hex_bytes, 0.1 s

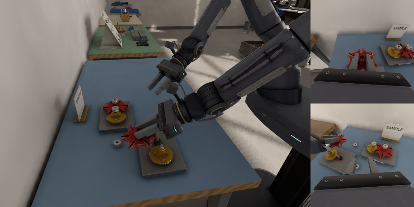R 5 326 618, -65 57 -50, -61 0 79, 36. L -37 356 413, -87 50 -2, -3 0 100, 22. Camera 465, 1 53 85, 100 -2 0

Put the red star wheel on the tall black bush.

800800800800800800ACE7BA88D74C7DB800817FFC
